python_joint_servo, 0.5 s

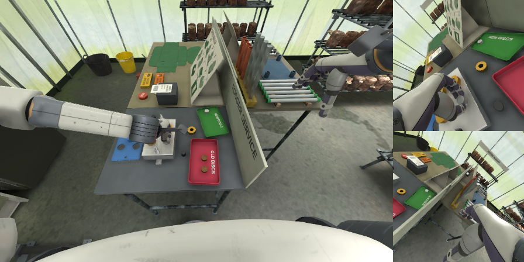R joints 98 89 -63 132 -92 89 -137, 398 -344 312, 0 0 -100, 100 0 0, 96, tips 15 -12 123, 21 106 124, 4 106 125, -13 107 122, -28 104 102. L joints 99 34 -119 125 42 -69 101, 478 84 63, 0 0 -100, -100 9 0, 17, tips 15 -30 124, 24 -61 125, 6 -62 125, -10 -43 56, -22 -42 51. Torso joints 631. Base. Head -6 52. Camera 124 -7 556, 61 -6 -79, -10 -99 0
right.servo_j([1.709, 1.553, -1.099, 2.311, -1.601, 1.550, -2.385])
right.gripper.move(0.096)
right.move_thumb(0.015, -0.012, 0.123)
right.move_index(0.021, 0.106, 0.124)
right.move_middle(0.004, 0.106, 0.125)
right.move_ring(-0.013, 0.107, 0.122)
right.move_little(-0.028, 0.104, 0.102)
left.servo_j([1.731, 0.595, -2.072, 2.185, 0.740, -1.199, 1.768])
left.gripper.move(0.017)
left.move_thumb(0.015, -0.030, 0.124)
left.move_index(0.024, -0.061, 0.125)
left.move_middle(0.006, -0.062, 0.125)
left.move_ring(-0.010, -0.043, 0.056)
left.move_little(-0.022, -0.042, 0.051)
torso.move(0.631)
base.move(0.000, 0.000, 0.000)
head.move(-0.102, 0.909)

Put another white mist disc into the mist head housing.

right.servo_j([1.708, 1.553, -1.100, 2.311, -1.603, 1.549, -2.385])
left.servo_j([1.754, 0.656, -2.109, 2.182, 0.718, -1.011, 1.557])
left.gripper.move(0.002)
left.move_thumb(0.016, -0.041, 0.121)
left.move_index(0.023, -0.056, 0.123)
left.move_middle(0.006, -0.057, 0.122)
left.move_little(-0.021, -0.041, 0.051)
